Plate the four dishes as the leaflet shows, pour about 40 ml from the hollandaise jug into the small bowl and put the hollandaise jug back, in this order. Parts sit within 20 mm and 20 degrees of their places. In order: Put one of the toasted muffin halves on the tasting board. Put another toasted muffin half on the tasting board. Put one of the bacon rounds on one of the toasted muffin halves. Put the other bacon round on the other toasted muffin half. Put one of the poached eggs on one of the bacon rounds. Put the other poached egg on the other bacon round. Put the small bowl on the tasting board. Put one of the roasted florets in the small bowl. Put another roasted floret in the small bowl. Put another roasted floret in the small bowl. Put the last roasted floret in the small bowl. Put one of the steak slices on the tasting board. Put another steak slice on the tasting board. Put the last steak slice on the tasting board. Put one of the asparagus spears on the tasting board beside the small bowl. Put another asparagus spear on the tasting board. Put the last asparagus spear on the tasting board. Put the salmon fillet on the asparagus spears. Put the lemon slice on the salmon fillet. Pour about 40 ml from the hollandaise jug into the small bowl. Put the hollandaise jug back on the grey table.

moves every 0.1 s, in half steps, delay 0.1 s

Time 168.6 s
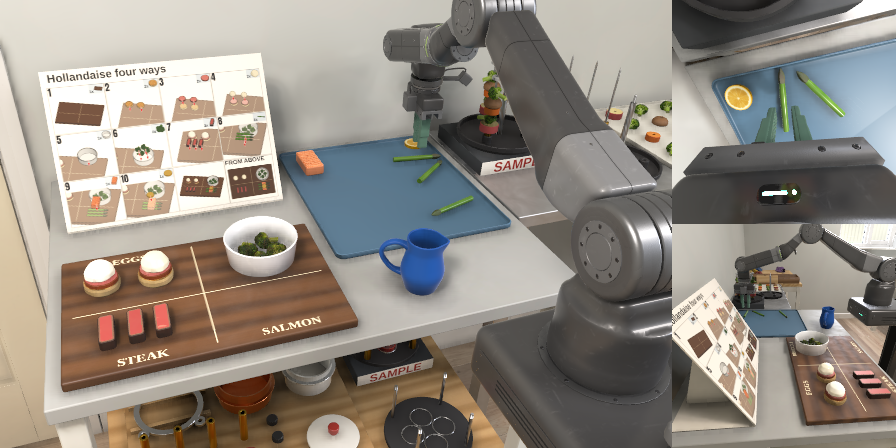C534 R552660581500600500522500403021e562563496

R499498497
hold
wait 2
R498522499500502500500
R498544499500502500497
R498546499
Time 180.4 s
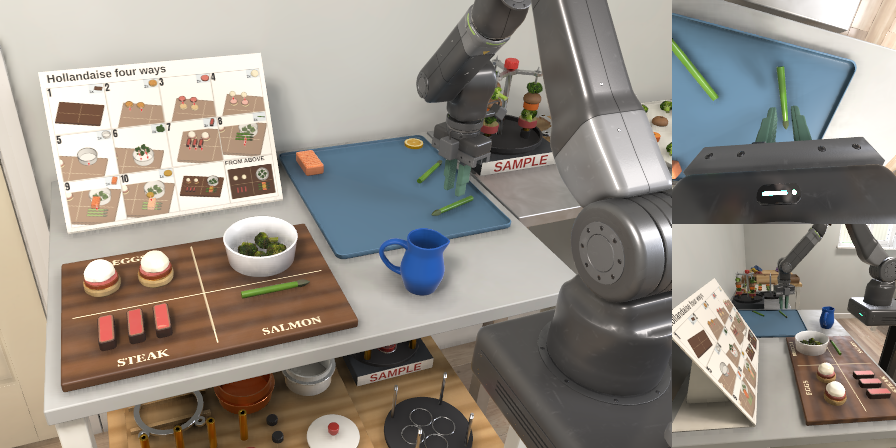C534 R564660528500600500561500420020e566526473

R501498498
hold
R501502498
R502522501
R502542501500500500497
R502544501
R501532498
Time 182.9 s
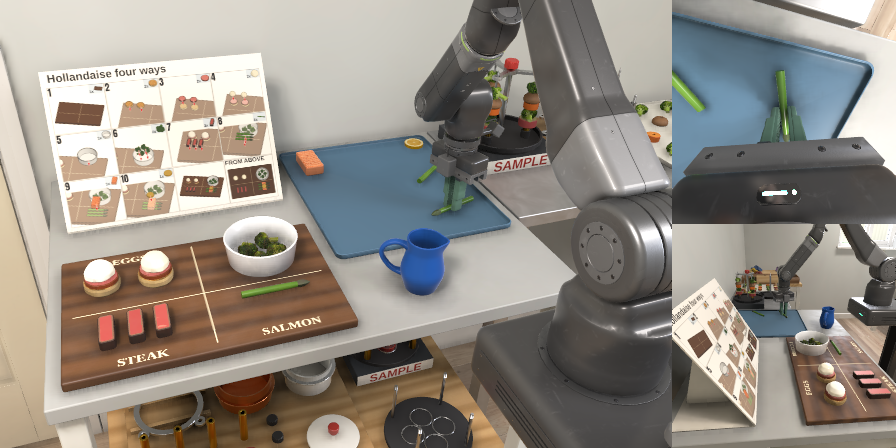C534 R564669528500600500560500420011e565532478

hold
hold
hold
hold
hold
R500490500
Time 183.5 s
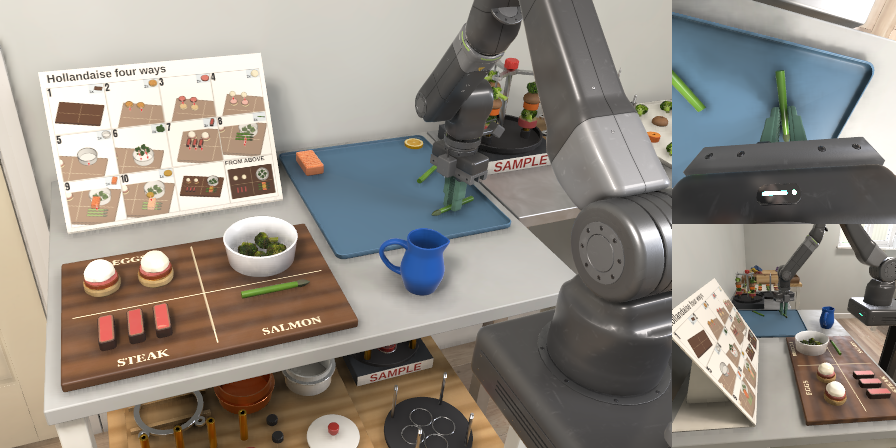C534 R564669528500600500560500420012e565532478

R500482500
R501472498
R501468498
R501478498
hold
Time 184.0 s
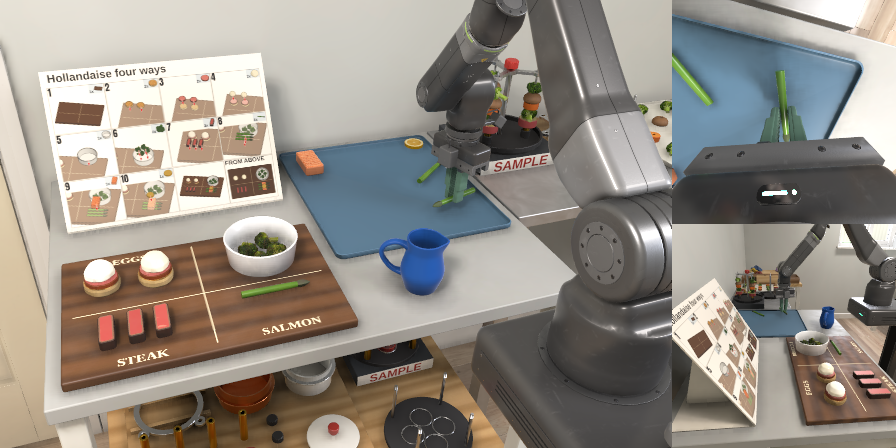C534 R564664528500600500560500420012e566529475

hold
hold
hold
R499476497
R496452494
R486432480
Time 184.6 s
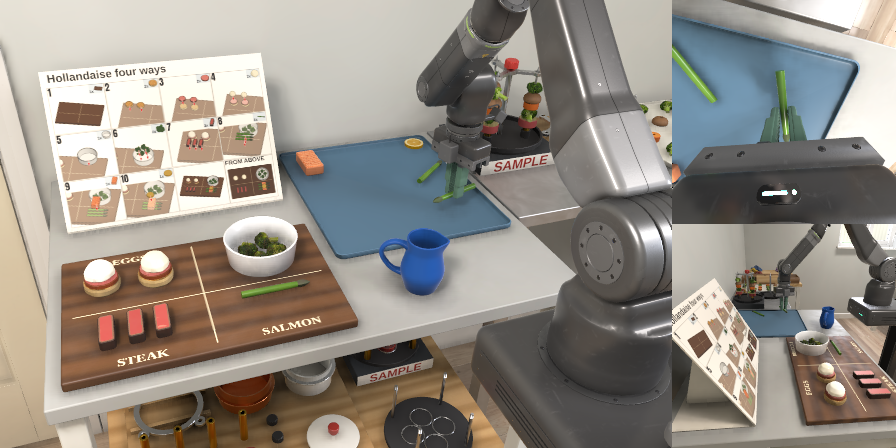C534 R564660528500600500560500420012e566527474

R473422469498498499500
R461432456498490499500
R455452449500478500500
R459470455500458500500
R467482462500442500500
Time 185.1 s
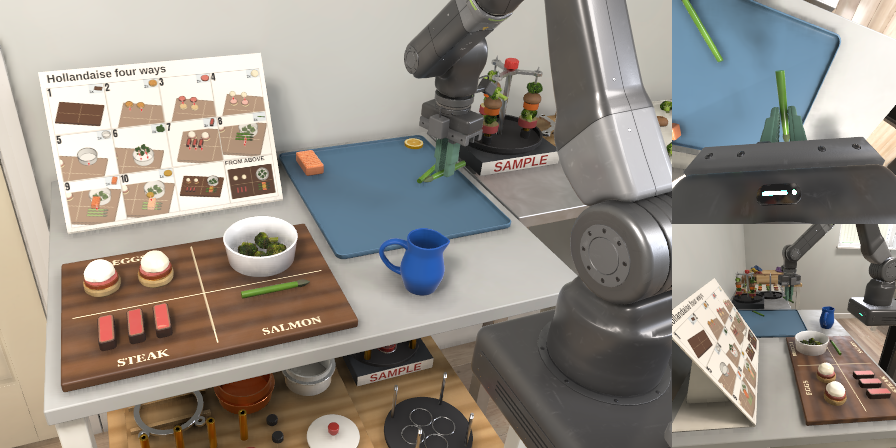C534 R555644518500600500569500428012e565515459

R467490462500436500500
R461494456500434500500
R450496444498434499500
R443498434497434501500
R438498431499434502500
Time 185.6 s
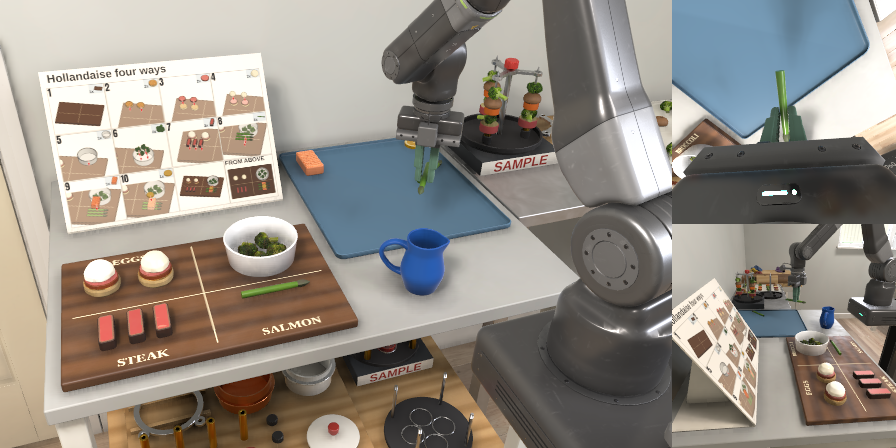C534 R543642505501600500598499481012e561512451

R437498428499434502500
R435498427500434500500
R437498428500434500500
R436498430499434502500
R437500428499434502500
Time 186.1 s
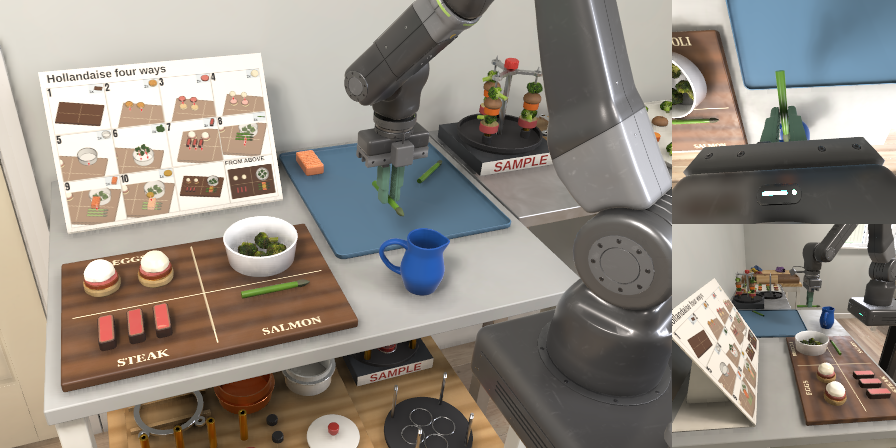C534 R525642486501600500590499543012e553509439

R437500428500434500500
R437498428498434499500
R438498431497434501500
R438500431499434502500
R443500434499434502500
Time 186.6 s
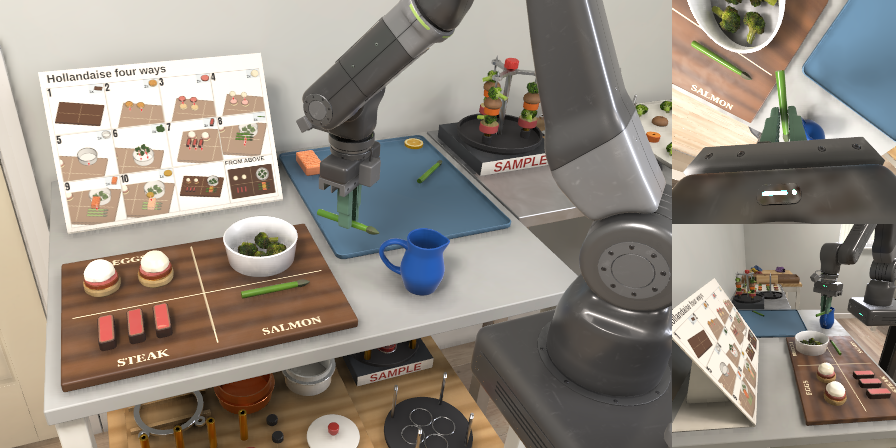C534 R508642467500600500547500588012e546508428

R447500440500434500500
R458504453500434500500
R466508460499434502500
R468510465497438501500
R469516463498448499500
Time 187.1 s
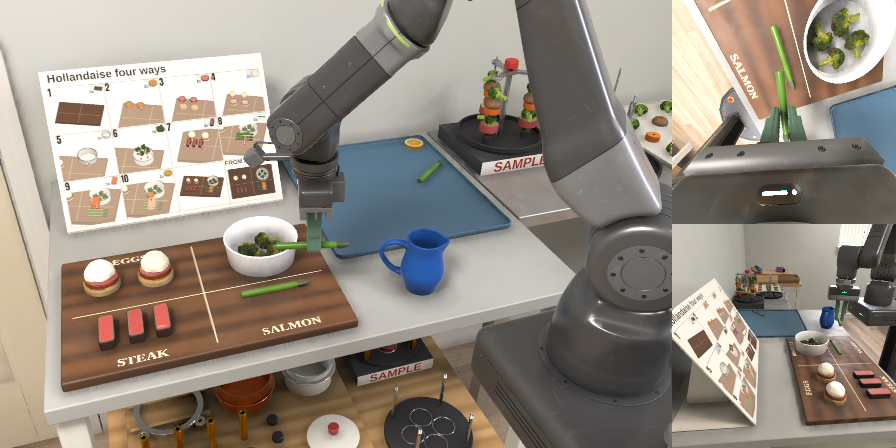C534 R495643453500600500486500599012e539510420

R461540456500468500500
R457562450
R467574462
R483574481
R498560495
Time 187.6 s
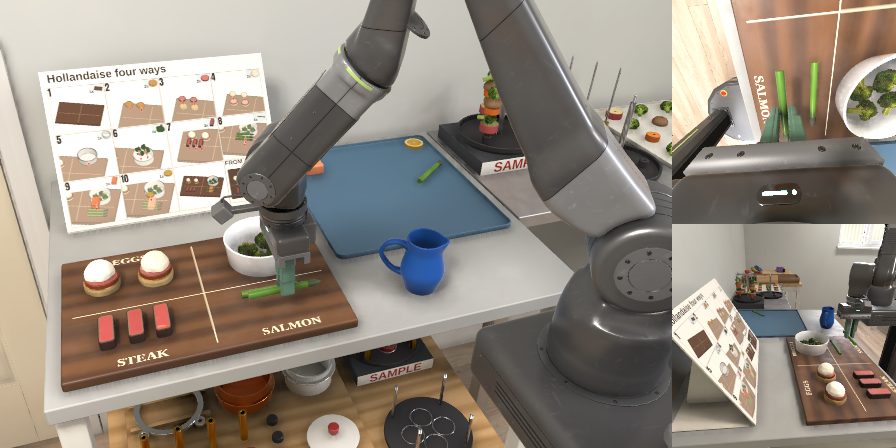C534 R485658442501600500466500594012e526518416

R501540498
R503518499
R503504499
hold
hold
hold
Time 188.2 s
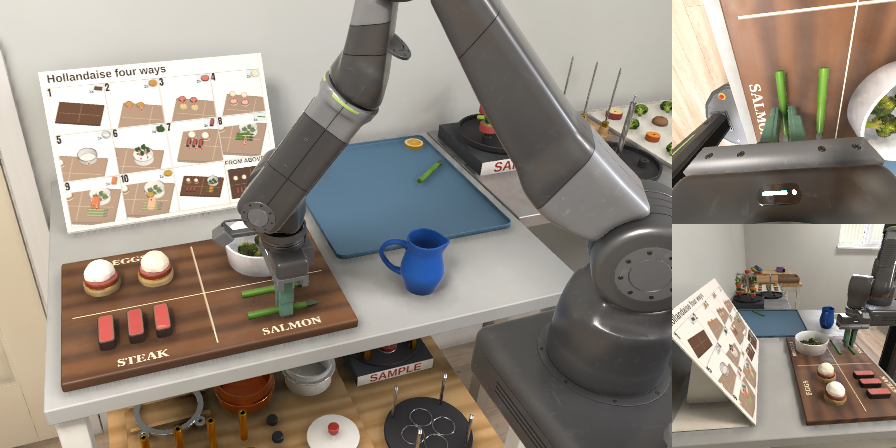C534 R484666442500600500467500594012e519525417

hold
hold
R504498501
hold
hold
hold
R502500501500500500510
R502500501500500500506
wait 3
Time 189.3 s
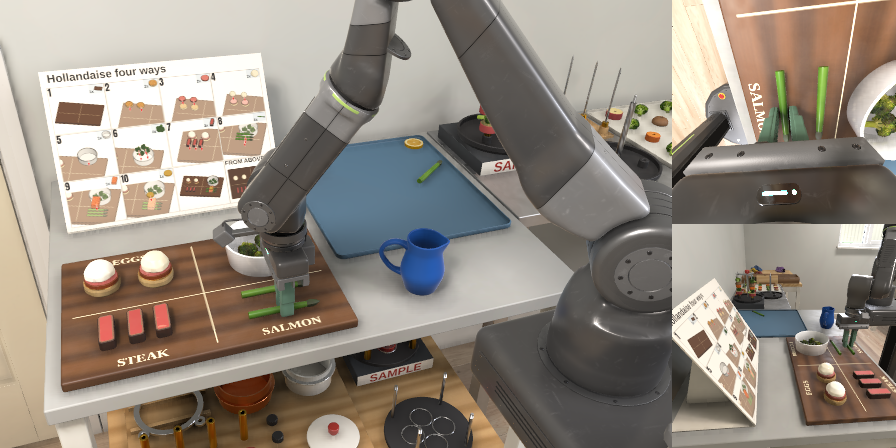C534 R485666442500600500467500594022e519525417

hold
hold
hold
R503484499
R503470503
R515460523
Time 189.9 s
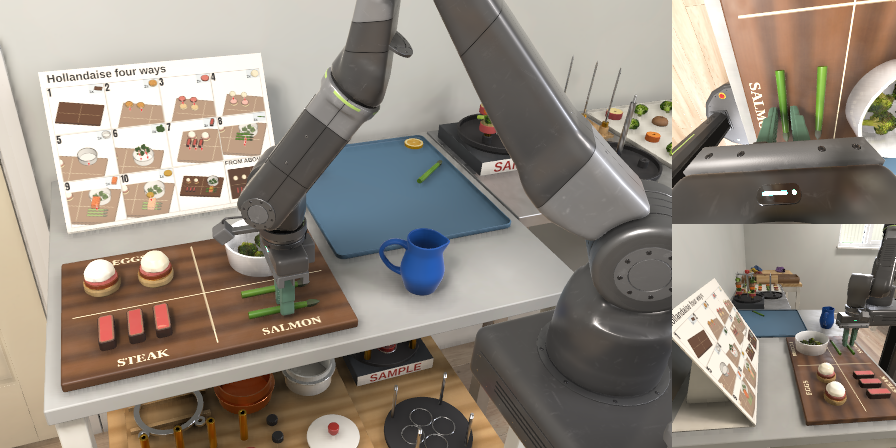C534 R485664442500600500467500594018e520524417

R528456544500502500500
R536466558500512500500
R539480561500524500500
R536490554500538500500
R532494548500550500500
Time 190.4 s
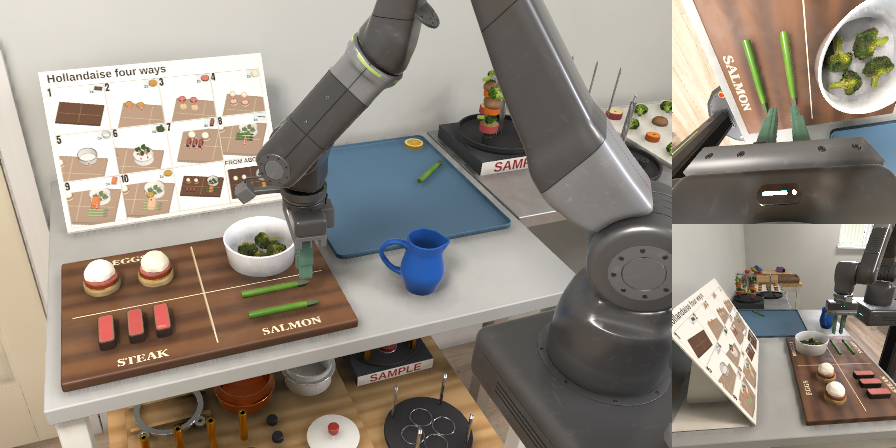C534 R493656455500600500479500598018e529518423

R535498555502554501500
R542498566502554501500
R550498578500554500500
R555498588500556500500
R557498593501556498500
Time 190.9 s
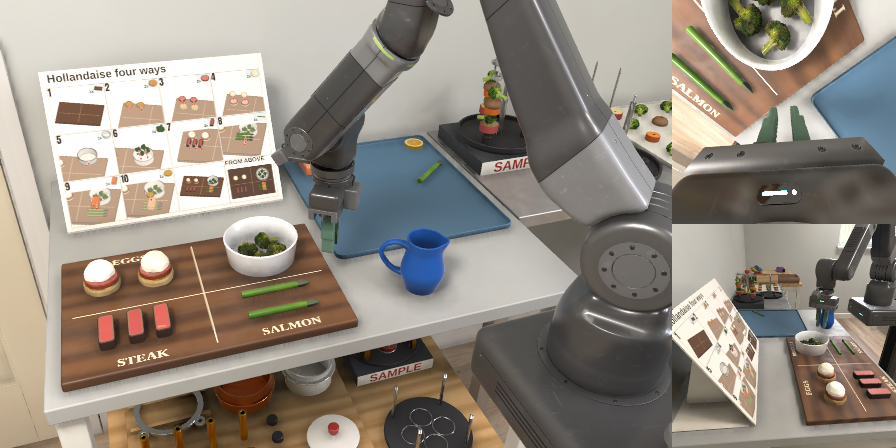C534 R504655473500600500530500595018e534518434

R557498593501554498500
R558500592500554500500
R558500592502554501500
R558498592503554499500
R558498592501554498500
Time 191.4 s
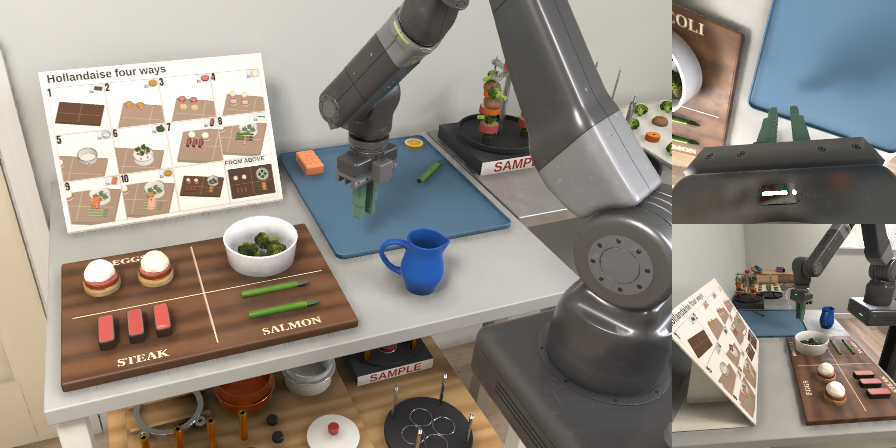C534 R519655499500600500574500568018e542520450

R556498591500554500500
R556498591502554501503
R556498591502554501500
R556498591502554501500
R558500592501554498500
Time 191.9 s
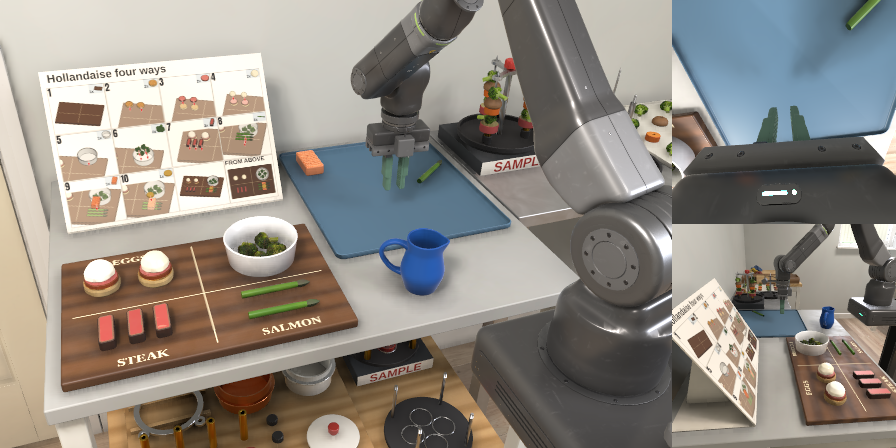C534 R534655524500600500598500522018e551526465

R557500589501554498500
R550500580500556500500
R542498566502556501500
R532500552502554501500
R528500544500550500500
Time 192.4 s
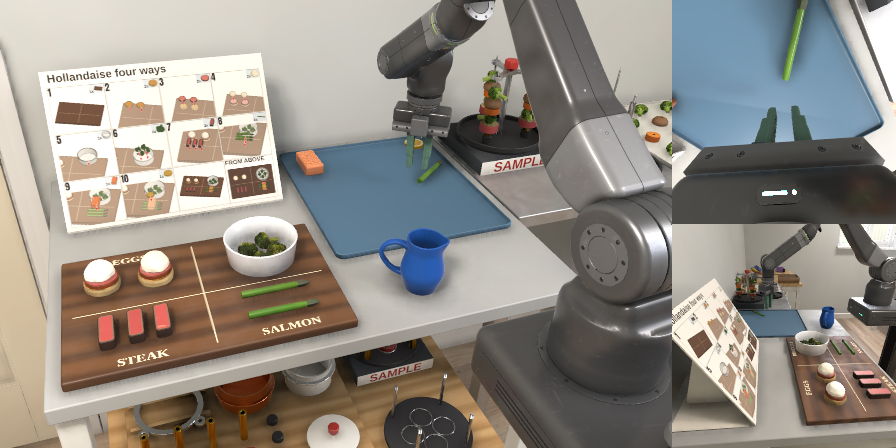C534 R548655546500600500595500470021e559534477

R533504550501538498500
R537508561503526499500
R533516555
R527520542
R515514523500500500500
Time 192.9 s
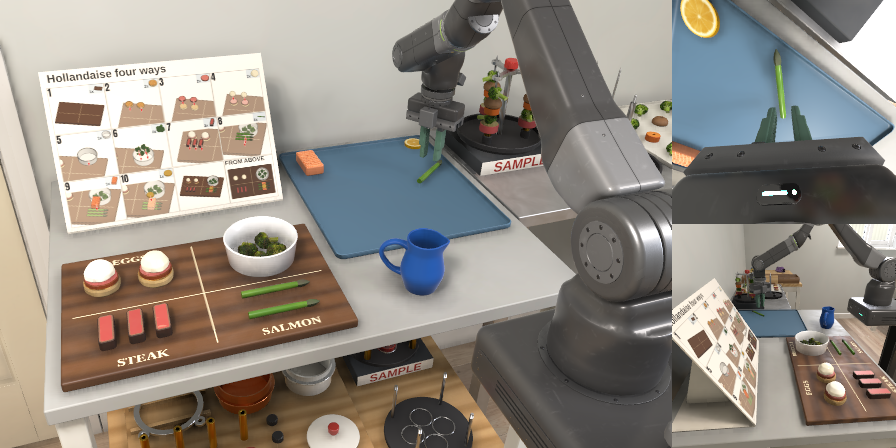C534 R556658561500600500584500446021e563543486

R505506508
hold
hold
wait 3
R499498496
hold
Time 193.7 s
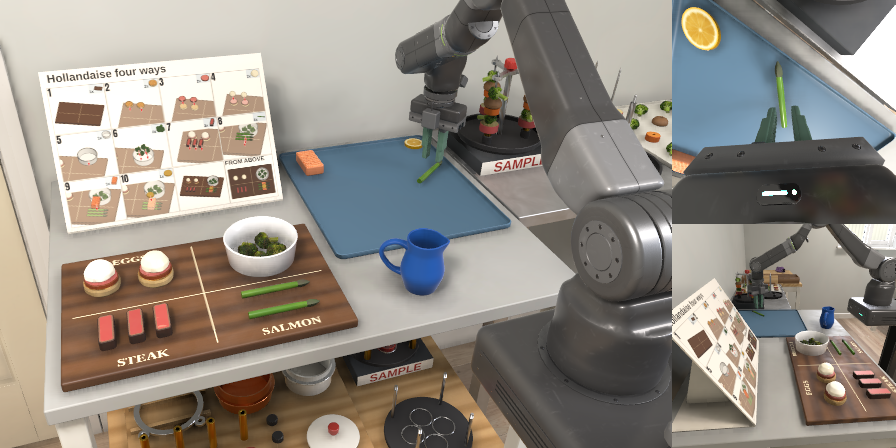C534 R558660563500600500584500446021e564546489

R499498497
hold
hold
R503522510
R505542517500500500497
R503546514
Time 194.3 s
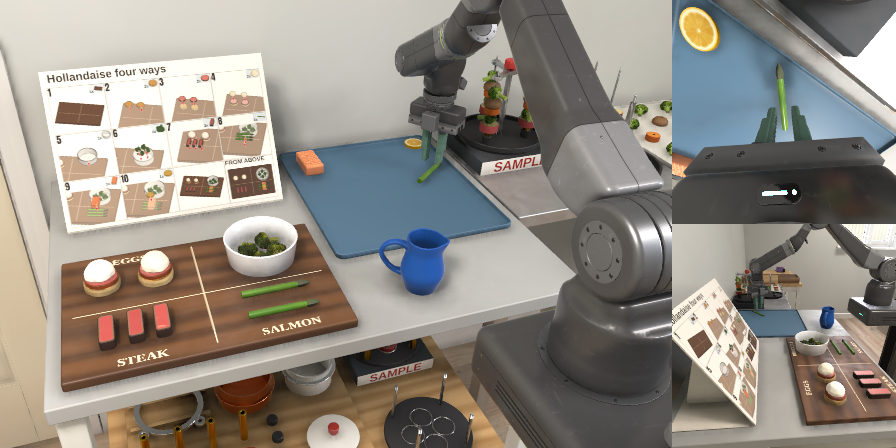C534 R558663564500600500584500446021e564548489

R501532504
R501516498
hold
R501498498500500500497
R501498498
